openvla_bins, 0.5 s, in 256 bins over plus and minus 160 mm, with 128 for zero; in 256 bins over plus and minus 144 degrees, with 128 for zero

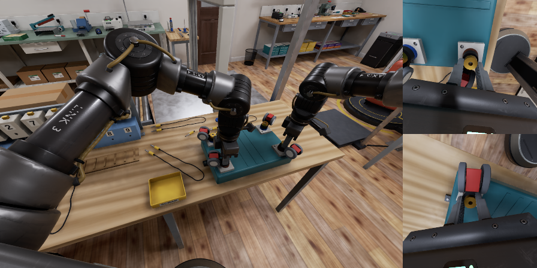R 355 38 658, 0 71 70, -65 54 -54, 24. L 87 93 602, 0 71 70, 14 70 -71, 26. Base. Camera 602, 0 -71 -70

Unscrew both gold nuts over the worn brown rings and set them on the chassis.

128 124 131 128 97 97 0 132 130 126 128 91 92 0 128 128 128
